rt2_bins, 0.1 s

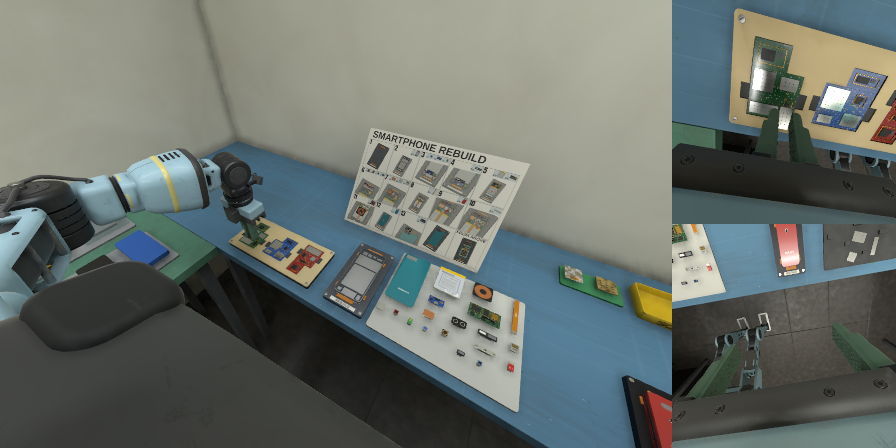R 335 -384 1141, 0 0 -100, 0 -100 0, 110. L 479 496 872, 0 0 -100, -6 -100 0, 13. Base. Head 29 43. Camera 155 39 1378, 64 35 -68, 48 -88 0

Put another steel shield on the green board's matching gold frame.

0 128 128 128 128 128 128 0 128 127 123 128 128 128 232 128 128 128 128 128
